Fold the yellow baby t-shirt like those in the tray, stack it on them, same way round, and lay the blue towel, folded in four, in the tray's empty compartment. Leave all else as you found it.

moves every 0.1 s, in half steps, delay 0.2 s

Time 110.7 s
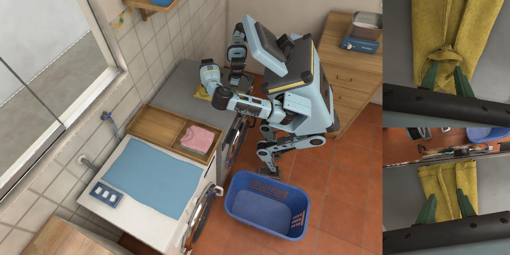C554 R549773515500600499465499407040e565722591 L505782529498600501458500409032e522721454

L485452493502516504500e506474492
L491472496e505482494
L498490499500502500503e501496498
Le499504502
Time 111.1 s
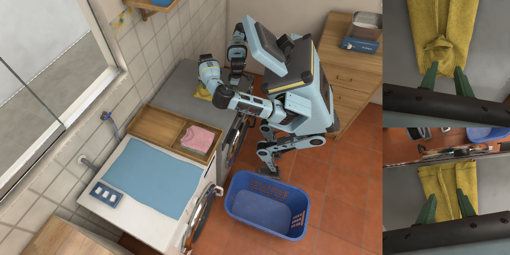C554 R549773516500600499465499407040e565722591 L502771527495600503447500415032e523716451

hold
hold
hold
R491498521499512502500 L490500493502514501500
R481496541497524500500 L481500485503526502500
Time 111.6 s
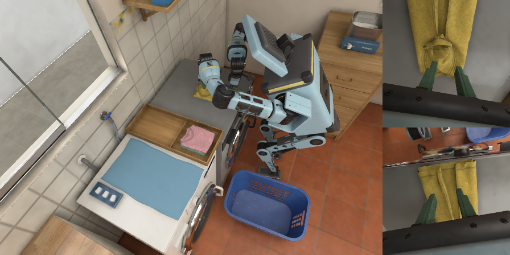C554 R549773516500600499465499407040e565722591 L503771527495600503447500415035e523716451

R477496550497528500500 L478500483503530502500
R480496550497528500500 L478500483503532502503
R480494550497528500500 L478500483503532502500e497502480
R478494549497526500500 L478500483503530502500
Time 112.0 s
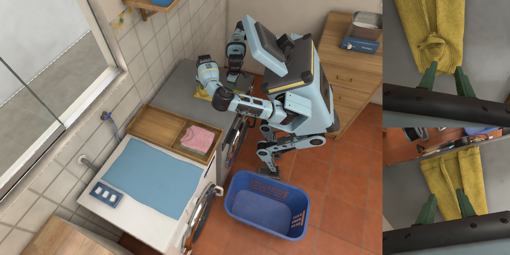C554 R546773523500600498452498412040e568723598 L499771525495600505435501424035e522717448

R478494549497526500500 L479500481502530504500
R480496550497528500500 L479500481503530502500
R480496550497528500500 L479500484502530501500
R478496549497528500500 L479500484503530502500
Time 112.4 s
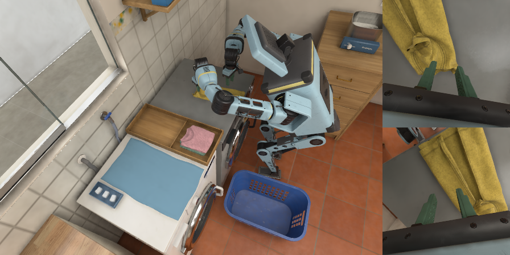C554 R541772534499600495435496424040e573723606 L495771521494599509418501442038e522718443

R478494549497528500500 L478500483503530502500
R476494545496528499500 L479500484503530502500
R467498527494530498500e510498510 L485502493503528502500
R454504510494532498500 L491504506504526501503e499504502
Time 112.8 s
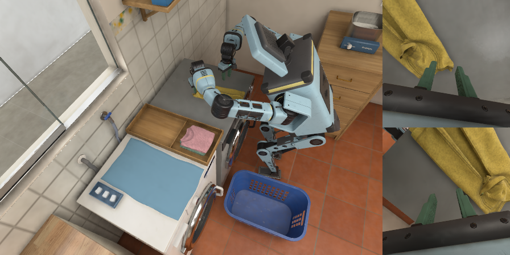C554 R536770546497600493418494442040e580725615 L489771517496599513406500465038e521721439

R449504501494534498500 L494504511503524500500
R449506501491534498500 L493504512503524500500
R448506503491534498500 L493506512504524501500
R448504503492534497500 L494504511504524501500
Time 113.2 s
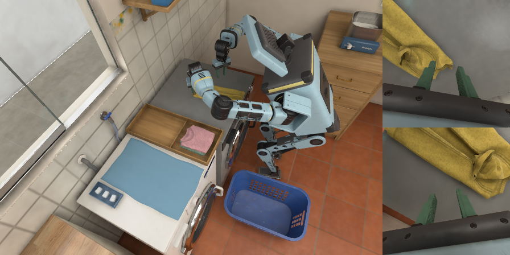C554 R528771548497599489408493462040e578724613 L487771517498599516402501482041e521722439

R448504498492534497500 L494504511504526501500
R447506500491534498500 L494506511504526501500
R448504503491534498500 L494506511503524500500
R448504503492536497503 L494504511503524500500
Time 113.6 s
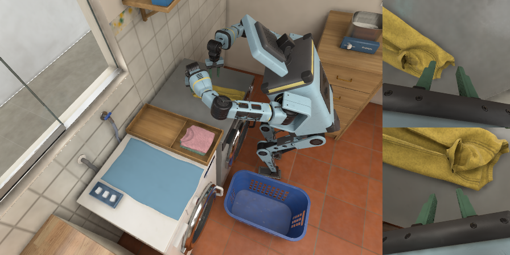C554 R516772549496599483401494487040e575726610 L486772520501598519400501502041e520725441

R449504501492534497500 L493504512504524501500
R449506501491534498500 L494504511506524499500
R448504503491534498500 L494504511504526498500
R449506501492532497500 L494506511503524500500
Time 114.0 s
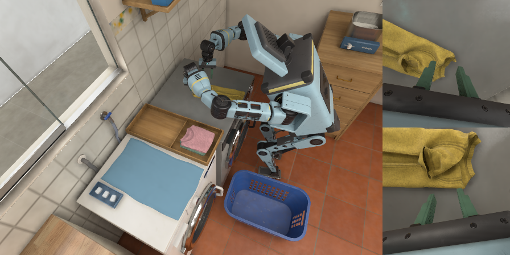C554 R503773550493597477402497517043e570729604 L485773523505598521403500523041e520728445

R464516498496520499500 L498518506502514501500e501504506
R482528494 L499530502
R488534493 L500534500
R488532493 L500532500
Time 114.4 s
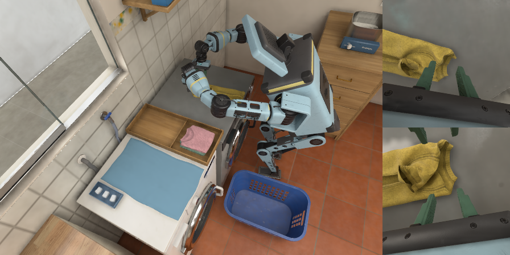C554 R495775550491596474406500535043e567730600 L484775524509597522407500536041e520729448

R492520497 L498520499
hold
hold
hold
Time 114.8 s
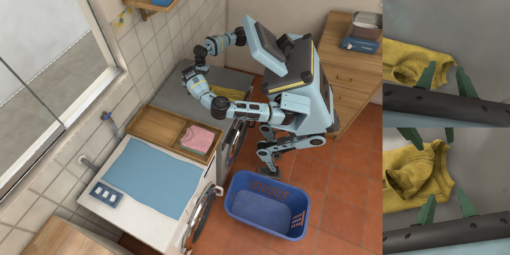C554 R492781549490596475406500535043e566734598 L484782524509597522407500536041e520732447

R504512501500500500503 L501512498500500500505
R507524500500502500505 L501522496500500500509
R507530500 L501526496
R507528500 L502524497
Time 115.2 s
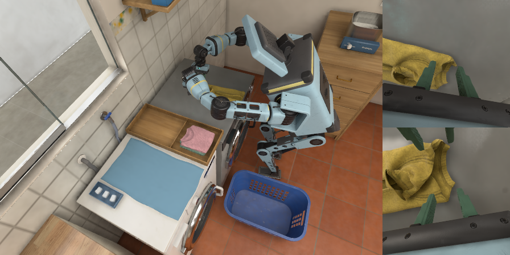C554 R493783549490596475406500535048e566735599 L484783524509597522407500536050e519734446

R504520501 L501518498
R502512501 L500512500
R501508498 L500508500
R501508498498500499500 L500508500
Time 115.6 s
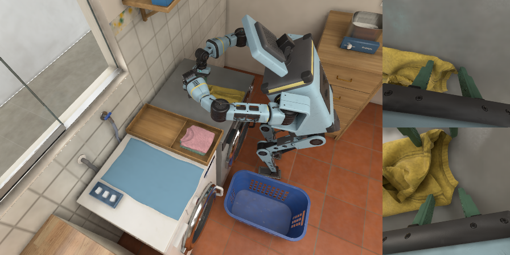C554 R494788549490596475407500536048e567737600 L484788523509597522407500536050e519736446

hold
hold
R500506500500500500491 L500502500502500501490
hold
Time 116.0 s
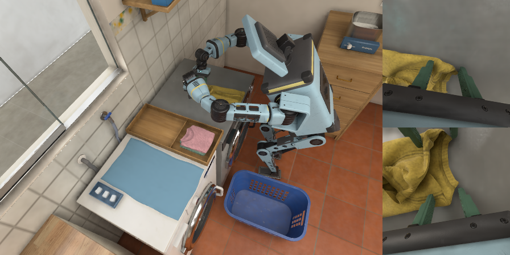C554 R494788549490596474407500536048e567737600 L484789523509597522407500536050e519736446

L500502500500500500500
hold
hold
hold
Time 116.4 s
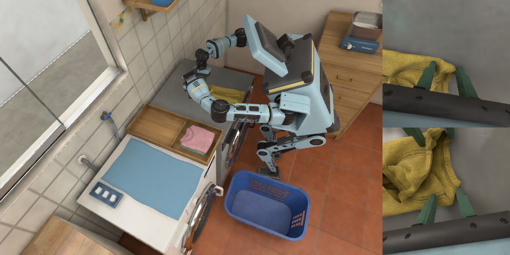C554 R494788549490596474407500536039e567737600 L484789523508597523407500536040e519736445

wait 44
R497506500502500501490 L497502500500500500490
hold
L499504502500500500495
R500506500
R500506500500500500490 L500502500500500500490
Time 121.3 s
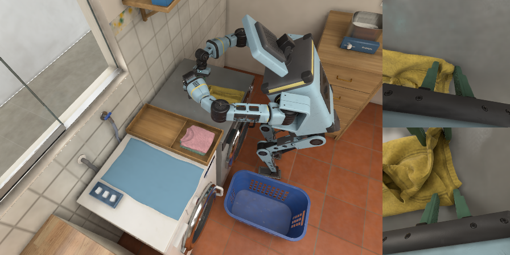C554 R494788549490596474407500536029e567737600 L484789523509597523407500536030e519736446

hold
hold
L497502500
R499506502500500500490 L497502500500500500491
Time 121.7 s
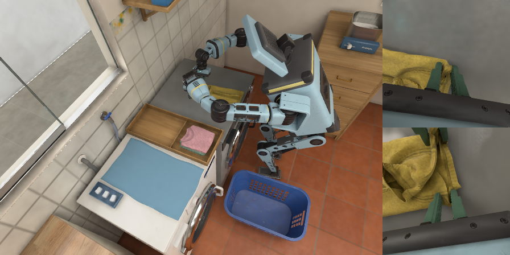C554 R494788549490596474407500536019e567737600 L484789523509597523407500536019e519736446

hold
hold
R499506502500500500495 L500502500500500500495
R499506502500500500495 L500502500500500500495
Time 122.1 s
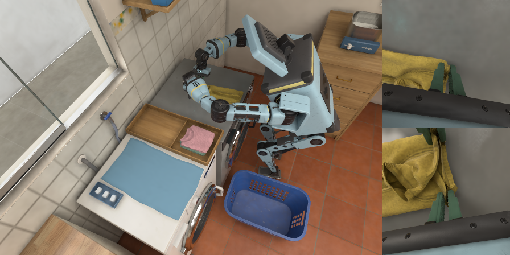C554 R494788549490596474407500536009e567737600 L484789523509597523407500536010e519736446

R500508500
hold
hold
R500506500501498498490 L499504502500500500490
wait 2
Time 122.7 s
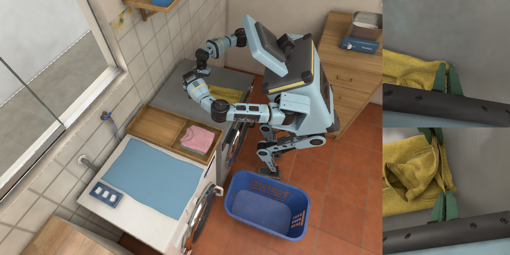C554 R494788549490596474407500536004e567738600 L484789523509597523407500536005e519736445

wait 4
R500500500 L498496499
R499492502 L497488500
R489490504 L488488506
R480490507 L478490509
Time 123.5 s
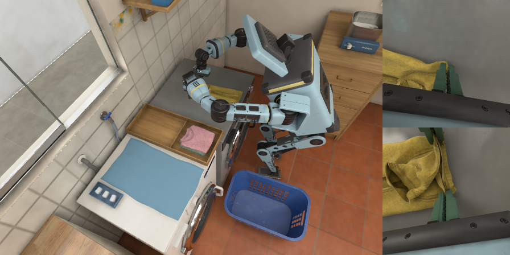C554 R494788549490596474406500535004e567737600 L484788523509597523407500536004e519736445

R474492508 L474494511
R476490509502500501500 L476490509
R486476505502500504500 L488478506500500503500e503482512
R496462502 L497462500502500504500
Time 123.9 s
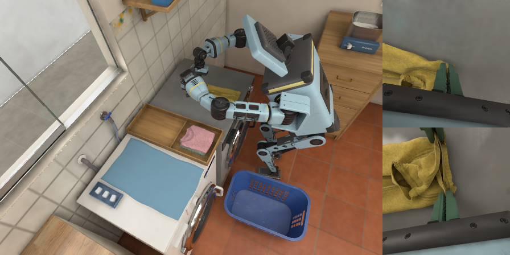C554 R490786550491596474406501535003e565736596 L479786525509597523407500536004e520736452

R506460499502502504500e507472508 L507460498502500504500
R510466497502502504500e510474513 L509466494502500504500
R514470495500500503500 L512470494502500504500
R515472494500500503500 L515470494500500503500
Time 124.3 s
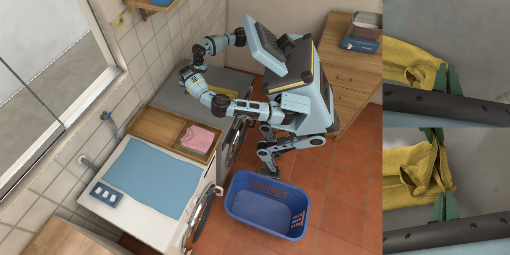C554 R490778551487596475407497536003e566731597 L479779525506597524407497536004e520731449

R518472493502500504500 L518472493500500503500
R520476493502500504500 L520474493502500504500
R524478491 L523478493
R526480489500500503500 L526480489500500503500
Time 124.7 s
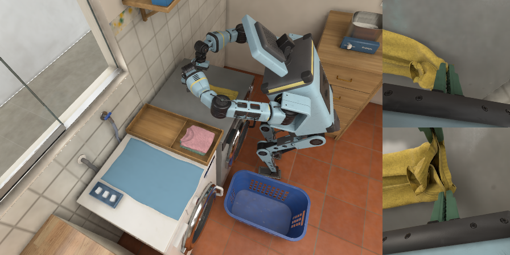C554 R492773549485596476407494536003e568729600 L482773524504597524407495536004e520728445

R527484491502500504500 L528482489502500504500
R531484489502500504500 L531484489e503482470
R533486487500500503500 L533488487500500503500
R534488488500500503500 L533488487500502503500
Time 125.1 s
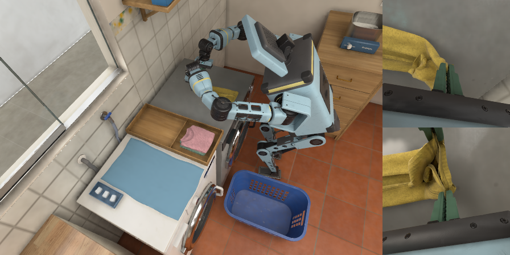C554 R498769547482596477407491536003e570726603 L488768522500597526407491535004e520726439

R534490488502500504500 L535490487502502504500
R537492485502498504500 L538492486
R539496485 L539494485500500503500
R541498486500500503500e515484514 L538496484502500504500
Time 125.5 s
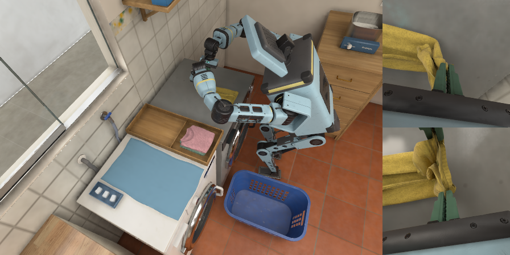C554 R505766544479595478407488536003e573724607 L495766519498596527407488536004e521723432

R541500486502500504500e516484515 L539498485
R541500486502500504500 L542500484502500501500
R542504484500500503500 L542504484500500503500
R542506484500500503500 L539506485502500504500
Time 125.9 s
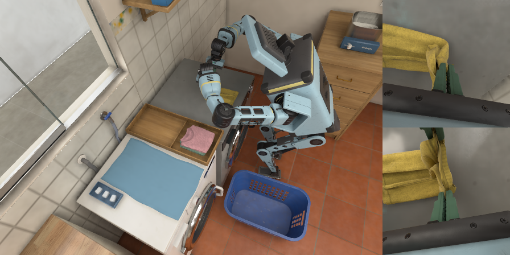C554 R514765541477595479408485535003e577721610 L504765516495596528408485535004e522722426

R542508484502500504500 L541508483502500504500
R538508486 L539508485e506496479
R523504493 L524506491e504494488
R507502498500500500500 L507502498500502500500
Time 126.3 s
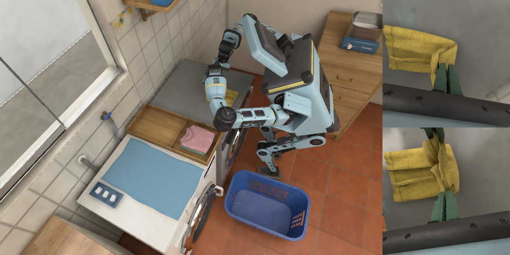C554 R523766537474594480408482535003e579721613 L513766512492595529408482535004e523722420

hold
hold
hold
hold
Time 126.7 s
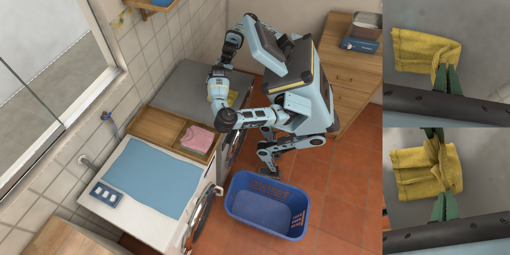C554 R526767536473594480408482535003e580720613 L516767511492595529408482535004e523721419

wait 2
R518506493500500503500 L516506492500500503500
R534510486502500504500 L533512487502500504500
R539512485502500504500 L538514484502500504500
R538514484502500504500 L536514482500500503500
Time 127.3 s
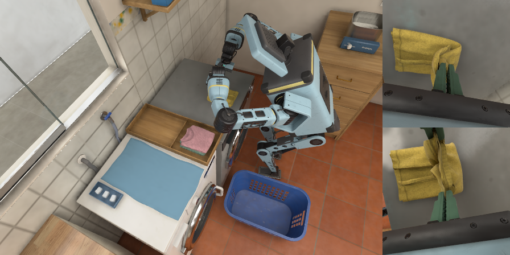C554 R529768535472594481408480535003e580720614 L518768510491595530408480535004e524721417

R535518484502500504500 L535516484500500503500
R535518484 L534518486502500504500
R534518486500500503500 L531518486502500504500e505498486
R531520486502500504500 L530520487500500503500
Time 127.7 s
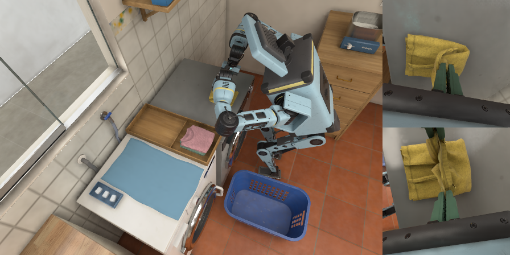C554 R536771532470594482409477535003e580720614 L525771507489595530409478535004e524722414

R530520487502500504500e496494495 L528520486500500503500
R527522488502500504500 L525520487502500504500
R524522488502500504500 L524522488502500504500
R523522490500500503500 L520524490502500504500
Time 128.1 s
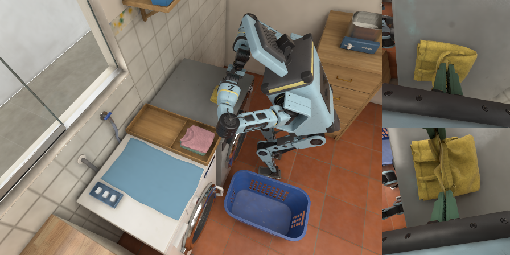C554 R542775529467593483410475535003e579720613 L531775504486594531410475534004e525723411

R520522493500500503500 L517524491502500504500
R518522493502500504500 L516522492499500504500
R516522492502500504500 L513522493499500504500
R513522493502500504500 L510522493502502504500
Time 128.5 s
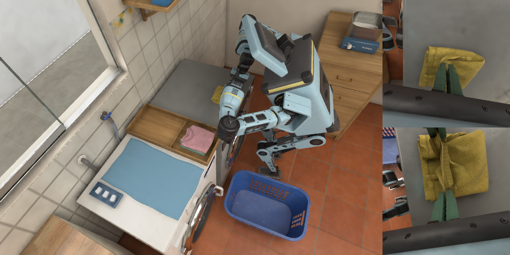C554 R547780527465592484410472535003e577721611 L536780501483593533410472534004e525725409

R508514496 L505514496
R501504498
hold
L500500500
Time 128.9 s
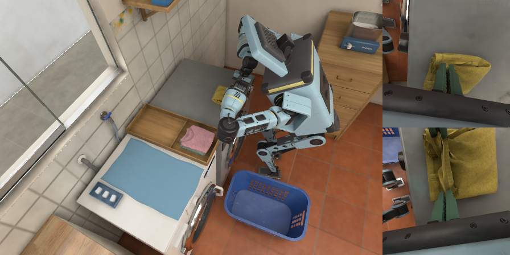C554 R550784525462591485411469534003e575723609 L538784500481592534411469534004e525727409

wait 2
R501502496498500496500 L499502494498500496500
R502506491496500489510 L500506490496500489510
R502506491494502488505 L502504491494502488505
R504502495496504489504 L504502495496504489503
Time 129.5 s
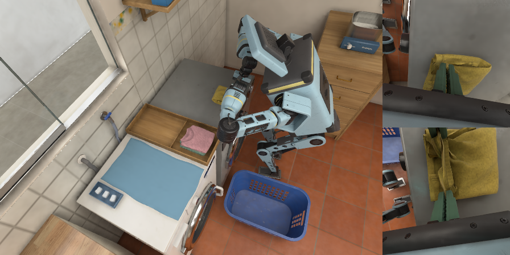C554 R550784524464592484411472534005e575724609 L538784499483593533411472535005e525727409

R507500498496504489500 L506500499496504489500
R506502495494506488514 L507500498494504488511
R505502496494506488500 L507500498494506488500e499496504
R508500496496504489500 L507500498496506489500
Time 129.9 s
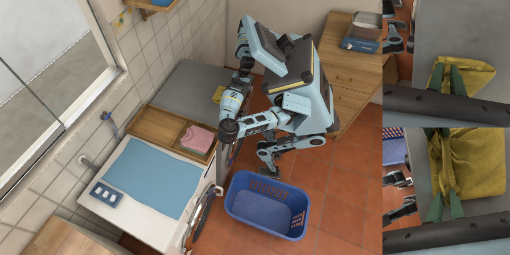C554 R551785523472594481409481538021e575725610 L539785498492595529409481538021e525728408

R512502494496502492500 L511502496496502492500
R516504492498502493500 L516504492495500494500
R518502493498500493500 L519502492496500495500
R518500493498500493503 L518502493499500494503
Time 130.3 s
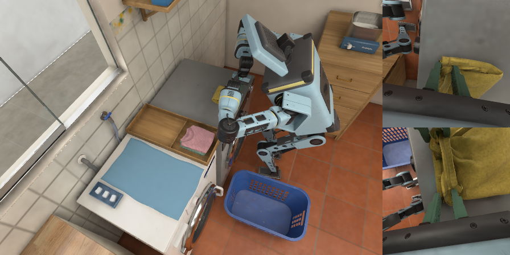C554 R553785522479595478409489541022e575726610 L541785498500597526409489541022e525728408

R518502493498500493500 L516502492498500493500
R519502492499500494500 L517502491498500493500
R519502492499500494500e498494496 L518502493498500493500
R519502492496500495500 L518500493498500493500
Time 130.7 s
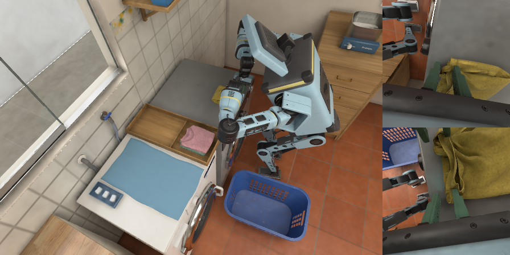C554 R558786520484596477409494541025e574727609 L546786495505597524409495541025e525728408

R519502492496500495500 L518500493498500493500
R519500495498500493505 L515500494498500496504
R514486505 L506488495498500496500
R504472518500500497503 L494472498500500497504e505484494
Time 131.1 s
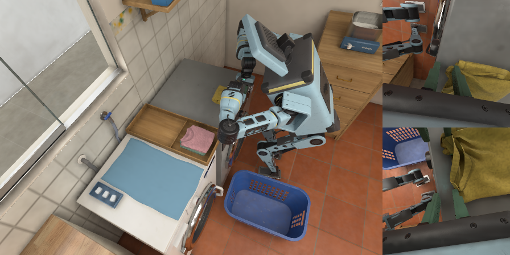C554 R561786519487596475409498541026e574727609 L549786494509597523409499541025e525729408

R502466524500500497500 L487466497500500497500e508478493
R503466525500500497504 L487466497500500497504
R503466525500500497500 L487466497
R502464524498500499503 L486464499498500499503
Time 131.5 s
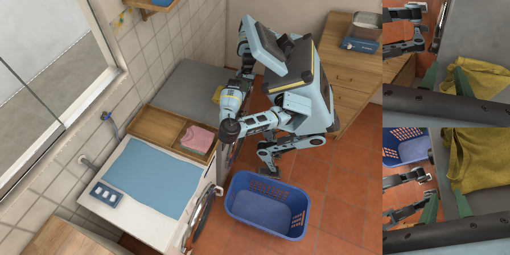C554 R563779523490596475409501541037e578725613 L548779493512597522409502541036e526725406

R502466524500500497500 L487468497
R502468524500500497500 L488470499500500497500
R500480513e516486512 L493480500
hold
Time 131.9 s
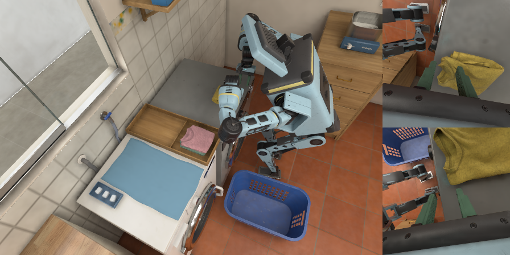C554 R563772528491596474409503541040e582723617 L545773493512597521409503541039e527723406

L500500500
hold
L498500503499500502503
L484500518495500504500
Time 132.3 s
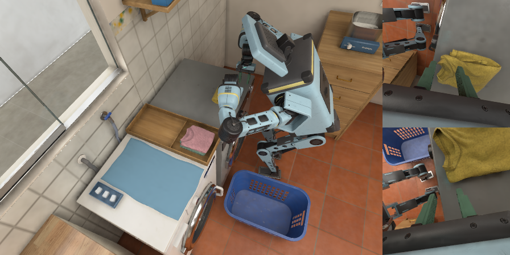C554 R563771529491596474409503541040e584721618 L544771493513597521409503541039e527722405

L472502534491502506500
L466502542488502506500
L464502543487500507500
L466500542488500509500e490478563
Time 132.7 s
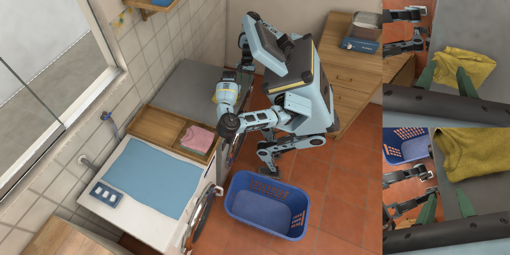C554 R563771529491596474409503541040e584721618 L540771498511598517409503542042e525721411

L466500542490500507504
L466500542490500507500
L464500543488500509500
L466500542488500509500
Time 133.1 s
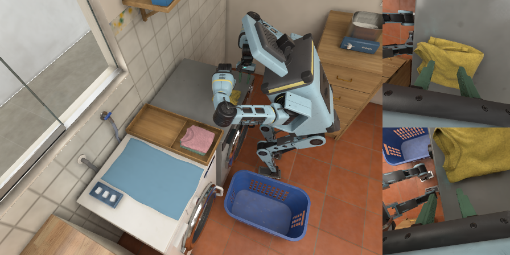C554 R564771529491596474409503541040e584721618 L532771508505600507409502542046e522717428

L467502540491500508500
L470510535
L474518528499500502500
R500500500 L476520525
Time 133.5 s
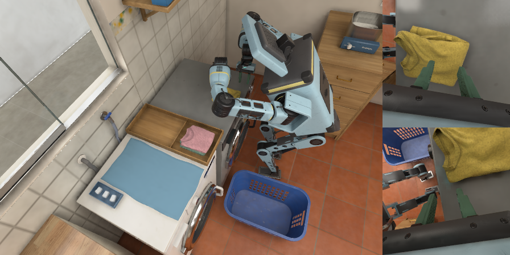C554 R564771529491596474409503541040e584721618 L525771516500600500409500542046e522716439

L476520525e501504526
L477520523e500506523
L479518521
L486514515
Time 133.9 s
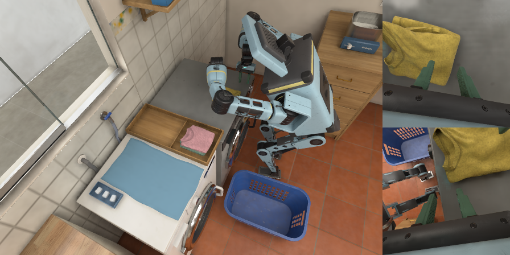C554 R564771529491596474409503541040e584721618 L519776522500600500409500541046e522719446

hold
hold
hold
L500512500500500500503
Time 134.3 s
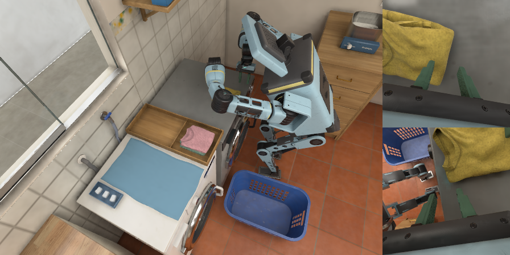C554 R563771529491596474409503541040e584721618 L518778524500600500409500542046e522720448

L500524500
L501530498
L501528498
L500528500
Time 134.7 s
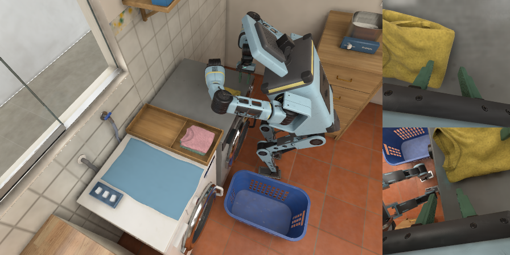C554 R563771529491596474409503541040e584721618 L518782524500600500409500542049e521722448

L500528500
L500520500
L500512500
L500508500
